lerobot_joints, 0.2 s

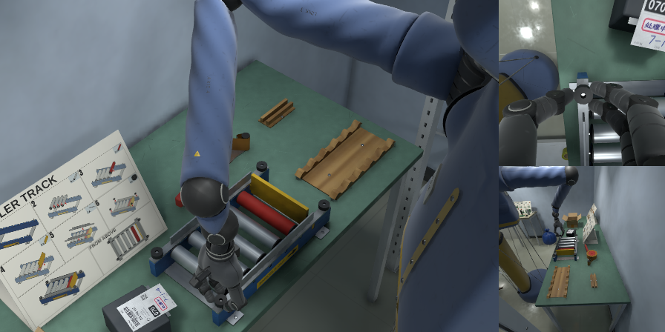R joints 94 23 -130 122 -56 -17 -143, 533 -94 94, 1 -1 -100, 82 -57 1, 22, tips 0 -23 177, 15 22 178, -15 21 178. Torso joints 879. Base. Camera 296 779 1460, 14 -68 -72, -98 -20 1
{"j1.pos": 93.9, "j2.pos": 23.4, "j3.pos": -129.5, "j4.pos": 122.3, "j5.pos": -55.8, "j6.pos": -16.7, "j7.pos": -142.5, "grip.pos": 15, "thumb_x.pos": 0.0, "thumb_y.pos": -23.3, "thumb_z.pos": 176.6, "index_x.pos": 15.2, "index_y.pos": 21.7, "index_z.pos": 178.1, "middle_x.pos": -15.2, "middle_y.pos": 21.2, "middle_z.pos": 178.1, "t1.pos": 879.5, "forward.pos": 0.0, "left.pos": 0.0, "turn_left.pos": 0.0}

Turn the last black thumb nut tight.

{"j1.pos": 93.8, "j2.pos": 23.4, "j3.pos": -129.5, "j4.pos": 122.3, "j5.pos": -55.9, "j6.pos": -16.7, "j7.pos": -142.3, "grip.pos": 3, "thumb_x.pos": 0.0, "thumb_y.pos": -14.1, "thumb_z.pos": 173.1, "index_x.pos": 15.2, "index_y.pos": 14.0, "index_z.pos": 175.7, "middle_x.pos": -15.2, "middle_y.pos": 13.8, "middle_z.pos": 175.2, "t1.pos": 879.4, "forward.pos": 0.0, "left.pos": -0.1, "turn_left.pos": 0.0}
